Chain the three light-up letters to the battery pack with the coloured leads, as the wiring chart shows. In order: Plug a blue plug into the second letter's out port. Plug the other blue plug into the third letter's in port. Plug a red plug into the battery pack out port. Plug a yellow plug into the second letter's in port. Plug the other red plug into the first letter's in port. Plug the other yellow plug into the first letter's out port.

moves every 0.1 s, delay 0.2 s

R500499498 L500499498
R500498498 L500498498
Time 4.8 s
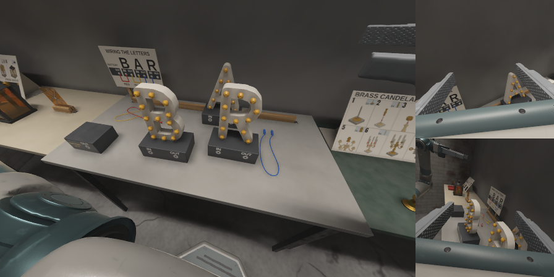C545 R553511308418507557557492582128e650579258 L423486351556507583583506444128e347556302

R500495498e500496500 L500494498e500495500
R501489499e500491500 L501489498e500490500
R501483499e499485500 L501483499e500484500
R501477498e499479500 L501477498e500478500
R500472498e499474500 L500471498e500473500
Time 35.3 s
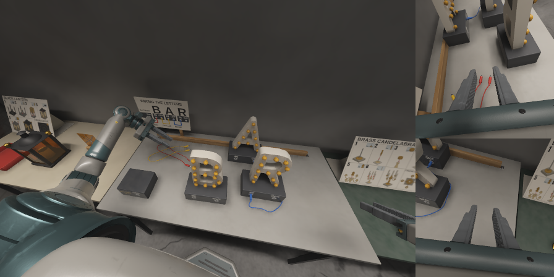C545 R645632298505571571600499495033e650574166 L447644385575565488479506402034e381621312

R499499498 L513574507499516509500e544502533
L513558501500511507500
L512541497
L508523496
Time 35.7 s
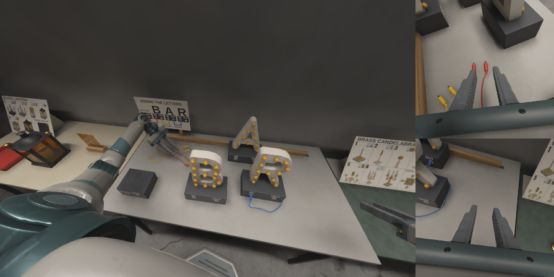C545 R645632298505571571600498495033e650574166 L451670389564572472458501409034e395622323

L504511497
L502504499
L500501500500500500500
L500500500
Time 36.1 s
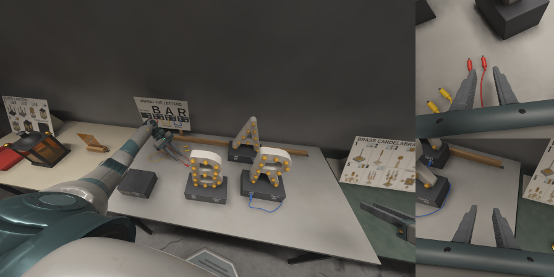C545 R645632298505571571600498495033e650575166 L454681388559574469454500411034e400623326

hold
hold
hold
hold
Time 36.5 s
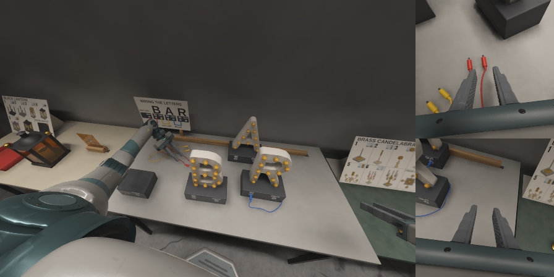C545 R645632298505571571600498495033e650574166 L454681388559574469453500411034e401623326

L499498499
R498499499 L499498498
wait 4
L510507494500499500500
L520516490500498500500
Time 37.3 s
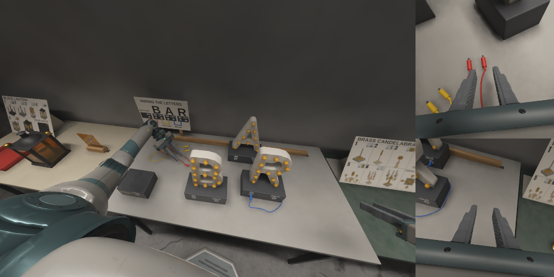C545 R644632298505571571600498495033e650574166 L454681388559574469454500411034e400623325

L526522486500497500500
L526524486
L522522488
L516520491
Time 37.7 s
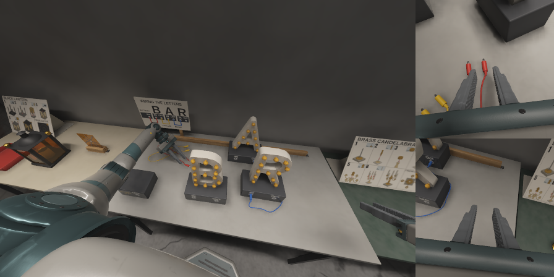C545 R644632298505571571600498495033e650574166 L460686385560574470455500411034e402626323

L510514494
hold
hold
L500500499500499500466
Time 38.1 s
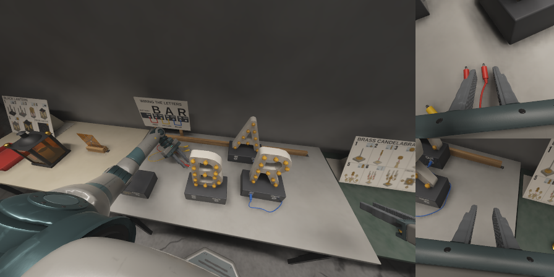C545 R644632298505571571600498495033e650574166 L465692383560574470456500410034e404629321

hold
hold
hold
hold
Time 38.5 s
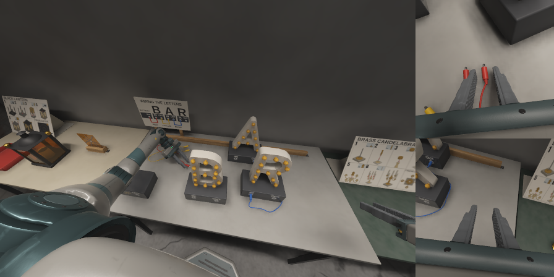C545 R644632298505571571600498495033e650574166 L465692383560574471457500410034e404630321

hold
hold
hold
L497489500
L494479499501499500500e493499497
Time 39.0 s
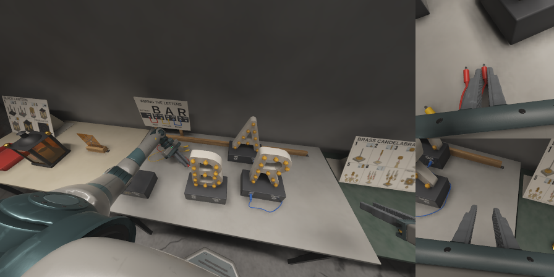C545 R644632298505571571600498495033e650574166 L465692383560574471457500410011e404630321

L488468493501494499500
L483464483500489498500
L478468470500481497500e448504448
L474473460500475497500
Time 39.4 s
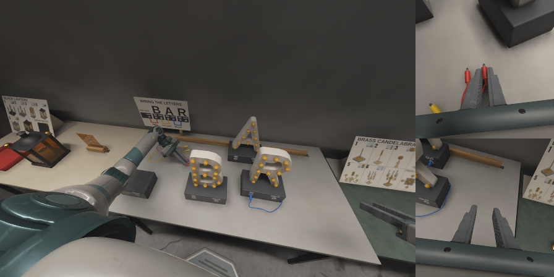C545 R644632298505571571600498495033e650574166 L463686382561575473460500409011e402630319

L472480452499471496500e447510415
L471485448499469496500e469523403
L469489446498468496500e489530394
L465494443498466497500e497526386
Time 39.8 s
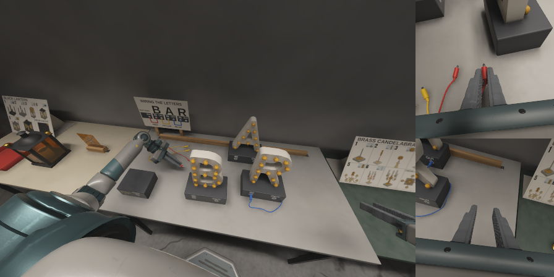C545 R644632298505570571600498495033e650575166 L456678371568573490484501401011e385632300

L460497440497463498500e501517379
R500499499 L458500435497461498500e507508372
L458500431497459498500e518501367
L457500429497458499500e533495366
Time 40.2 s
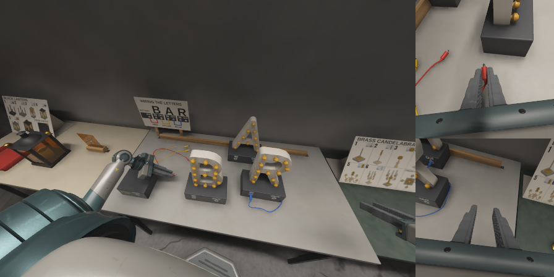C545 R644632298505570571600498495033e650574166 L446676354569571514521499402011e382640267

L456500429497456499500
L451501434497455500500
L444502441497454501500
L436504452498455502500
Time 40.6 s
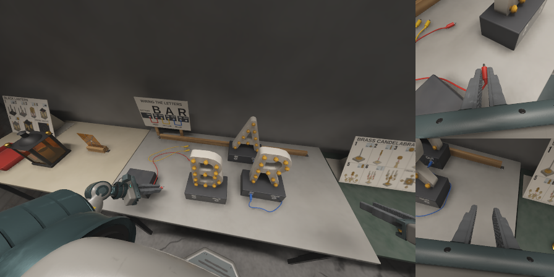C545 R645632298505570571600498495033e650574167 L433677333558571541561496421011e389640227

L430507461498456502500
L434510474498461502500
L442512485498467502500
L459513497498476502500
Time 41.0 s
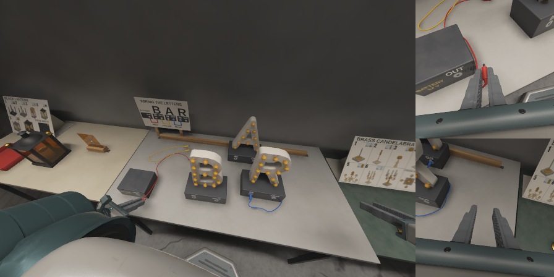C545 R645632299505570571600498495033e650574167 L414678319533572561590495457011e408634197

L476514507
L489511510499493501500
hold
hold
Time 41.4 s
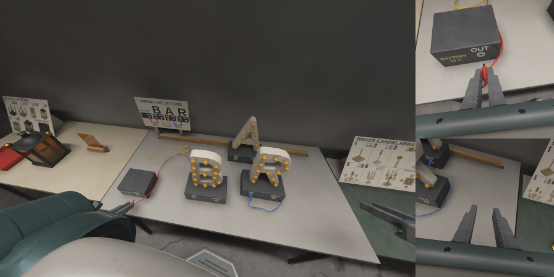C545 R644632299505570571600498495033e650574167 L402681318516574566598496481011e420635194

hold
hold
hold
hold
L499501501
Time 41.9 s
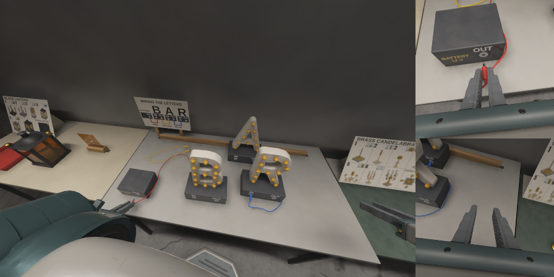C545 R644632299505570571600498495033e650574167 L401683319514574566598496483011e421637196

hold
L499501501
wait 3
L502502507501499500500
L504504514502499499500
L505504518
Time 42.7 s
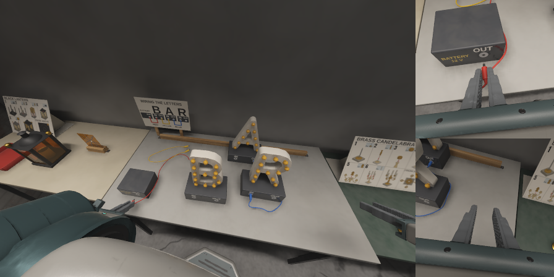C545 R644632299505570571600498495033e650574167 L401683319514574566598497483011e421637196

L504502519
L502501517
L501500515
L501500514
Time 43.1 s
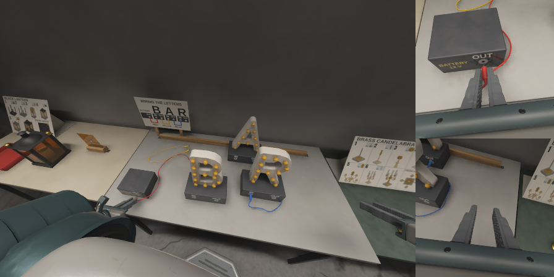C545 R644632299505570571600498495033e650574167 L403684324514573567599496483011e422640199

L502500514
L501500513
L501500511
L500500505502500500500e506502501
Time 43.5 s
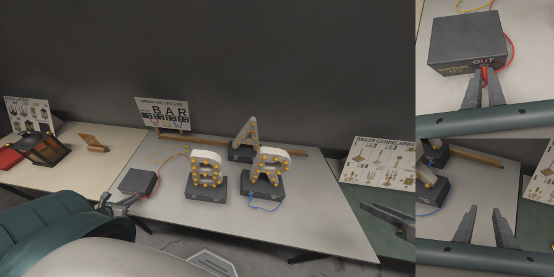C545 R644632299505570571600498495033e650574168 L403684328514574566599496483011e421642204

L499500498
L499500497
L499500498
L499500500
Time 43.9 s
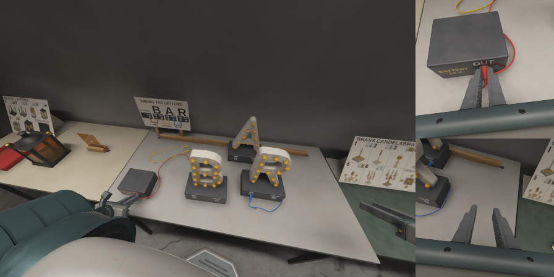C545 R644632299505570571600498495033e650574167 L404684328514573567599496483011e422643204

L500500502
hold
hold
hold
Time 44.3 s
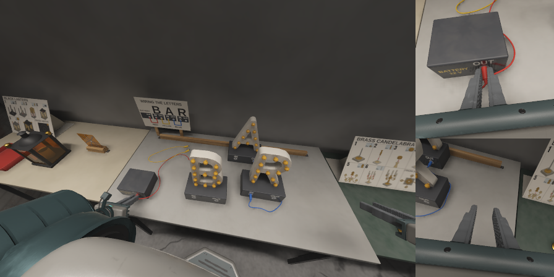C545 R645632299505570571600498495033e650574167 L403684328514573567599496483011e422642203

L499500502500500500519
L499500501
hold
hold
L499499498
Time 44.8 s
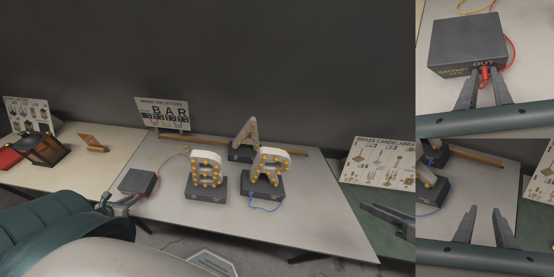C545 R644632299505570571600498495033e650574167 L404684328514573567599496483030e422643204

L498491494
L497482490500501499500
L498470490498504497500
L501461494495508495500e457489505
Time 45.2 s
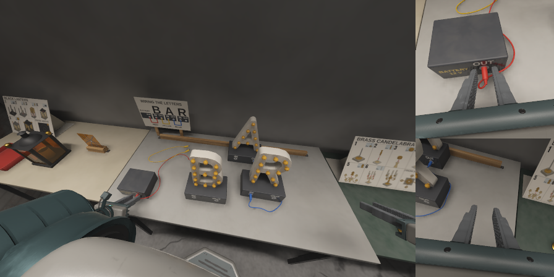C545 R645632299505570571600498495033e650574167 L403683327514573567599496483030e422642203

L507458507489515492500e441501537
L513459521484521489500e429509570
L519461534480525488500e424512601
L523463541477527488500e420503619
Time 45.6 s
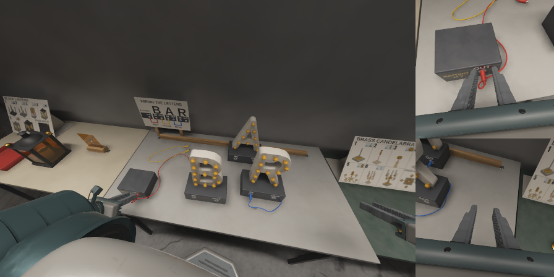C545 R644632299505570571600498495033e650574168 L404672326524576560596490475030e412640204

L528463546474528490500e422490631
L534461548472529492500e430476642
L538460549472528495500e446467645
L541463547473524498500e458457635
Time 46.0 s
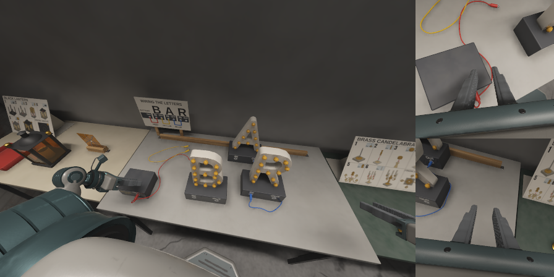C545 R645632298505571571600498495033e650574167 L413661339547582531583469454030e389642236

L542467544475520501500e462442621
L540475540479515504500e467432605
L537482537482512506503e477431593
L534491534485509507500e492440582
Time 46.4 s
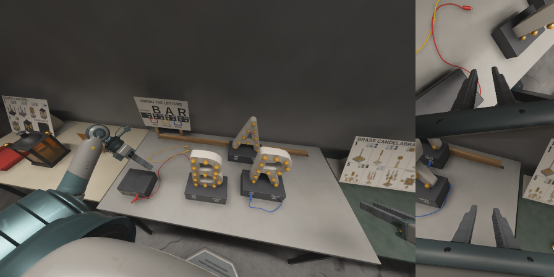C545 R645632298505571571600498495033e650574166 L427650353553585493569452445030e373631279

L531498533488507508500e510457574
L531503534490507509500
L532509538491507511500
L535513542491508512500
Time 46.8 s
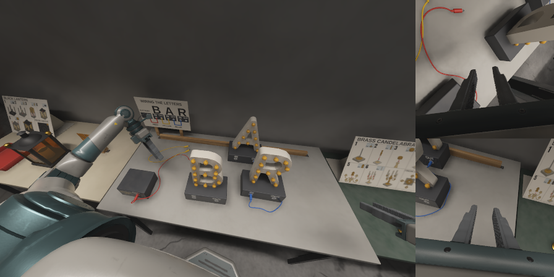C545 R645632298505571571600498495033e650574166 L437647364544586472567449446033e369611307

L537518549492509515500
L539523555494509518500
L538530561501510519500e579478565
L533537567511511519500e564467555
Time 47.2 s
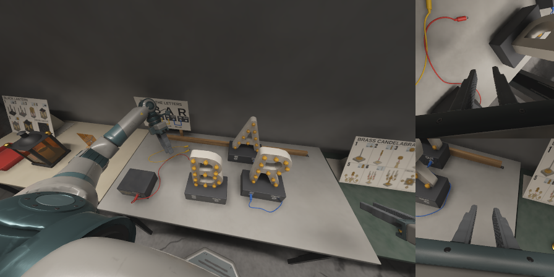C545 R644632298505571571600498495033e650574166 L447652377530587460569452446033e386610327

L521540566523511515500e534466537
L507541560534512509500e500480512
L496540550539513501500
L491541538539514495500
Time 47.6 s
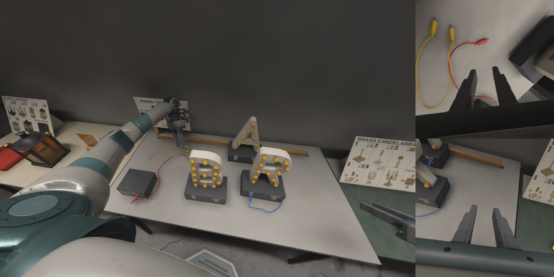C545 R644632298505571571600498495033e649574165 L457663397508594467570471435033e406602345

L493538526531512492500
L497534515521508493500
L501526508
hold
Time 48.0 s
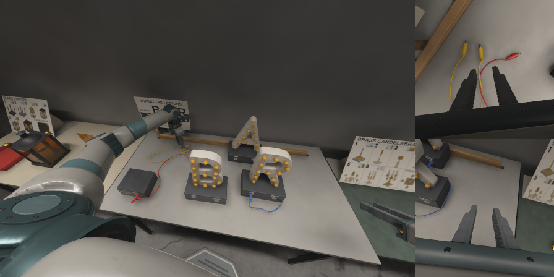C545 R644632298505570571600498495033e650575166 L455675409509600501560496420033e398601341

hold
hold
hold
L499500499
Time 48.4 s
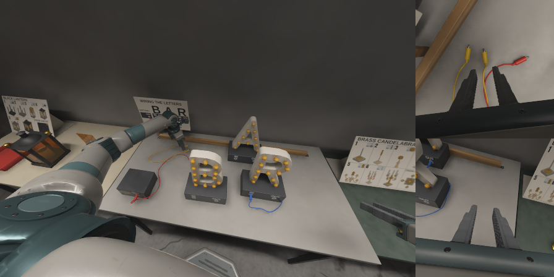C545 R644632298505571571600498495033e650574166 L455681410512599508558499418033e395604338

hold
L503506502
L510515505
L514524508
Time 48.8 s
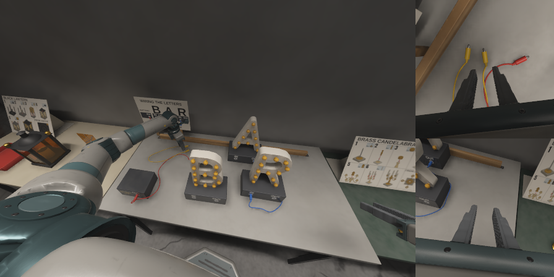C545 R644632298505571571600498495033e650574166 L455681410512599508558500418033e395605338

L516527508
L512527507
L509524505
L504519502
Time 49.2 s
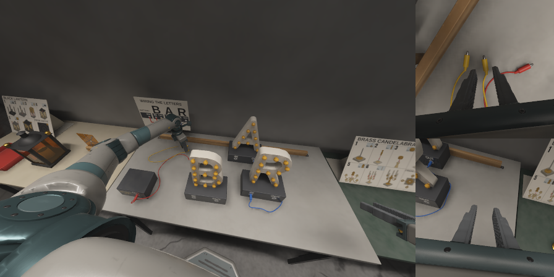C545 R644632298505571571600498495033e650574166 L459688413512599508558499418033e401607339

hold
hold
hold
L499500499500500500467
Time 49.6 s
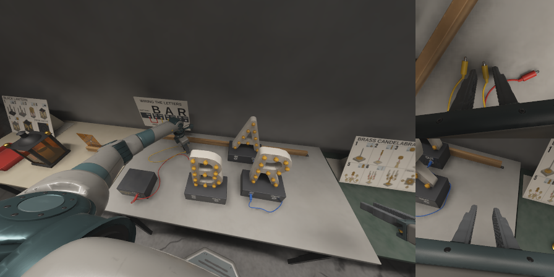C545 R644632298505571571600498495033e650574166 L461694414512599508558499418033e405610340

hold
hold
hold
hold
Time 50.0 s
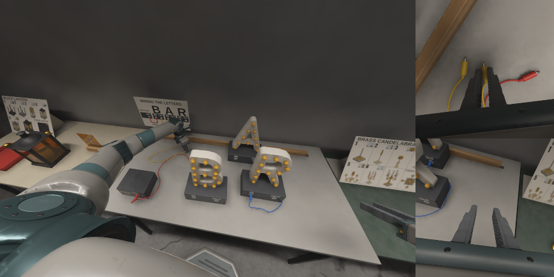C545 R644632298505571571600498495033e650574166 L461694414512599508558499418012e405610340

hold
hold
hold
L500498499
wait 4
L497489497
L495477493499501500500
L492464479495504499500
L491456463489508498500
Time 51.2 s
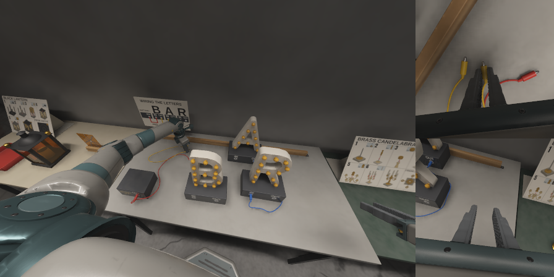C545 R644632298505571571600498495033e650574166 L461693414512599508558499418012e405610339

L491454443480514497500
L494455427472518497500
L500458418465520496500
L508462417460519495500
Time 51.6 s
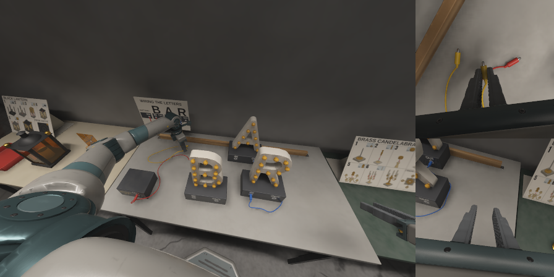C545 R644632298505570571600498495033e650574166 L459682405513599499552492415012e397605339

L520468425457513492500e529497518
L533474436455506490500e541497522
L548481453456496487500e550499523
L561487468459487485500e556509518
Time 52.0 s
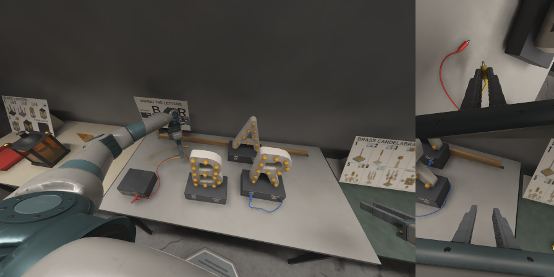C545 R644632298505571571600498495033e650574166 L460670381514591460535458416012e398602341

L575493482467478485500
L585498492476471486500
L591502498487465491500
L593507503496461495500
